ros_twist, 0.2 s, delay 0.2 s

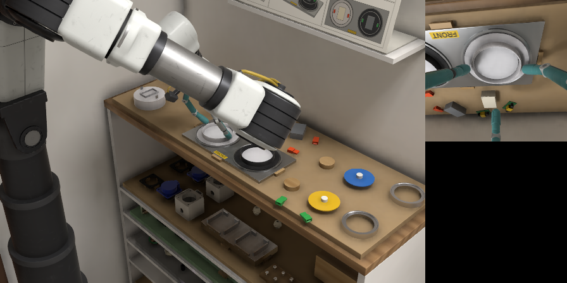R 491 -70 919, 44 -6 -90, 53 82 21, 92, tips 0 -52 199, 45 27 200, -45 26 200. Base. Camera -375 -1000 1688, 56 63 -55, 74 -67 -2

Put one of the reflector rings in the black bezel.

twist: {linear: {x: 0.030, y: -0.049, z: 0.124}, angular: {x: -0.01, y: 0.04, z: 0.00}}
gripper: {position: 0.094}
thumb: {thumb_x: 0.000, thumb_y: 0.000, thumb_z: 0.000}
index: {index_x: 0.000, index_y: 0.000, index_z: 0.000}
middle: {middle_x: 0.000, middle_y: 0.000, middle_z: 0.000}
cmd_vel: {linear: {x: 0.000, y: 0.000}, angular: {z: 0.00}}
